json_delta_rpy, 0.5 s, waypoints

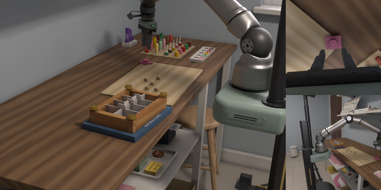R 602 -337 97, 0 0 -100, 73 -68 -1, 42. Base. Camera -174 1617 639, 35 -87 -36, -92 -39 4

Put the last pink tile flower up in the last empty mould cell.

{"arm": {"position": {"x": 0.6, "y": 0.3, "z": -68.1}, "rotation": {"roll": -0.2, "pitch": -0.2, "yaw": -0.4}}}
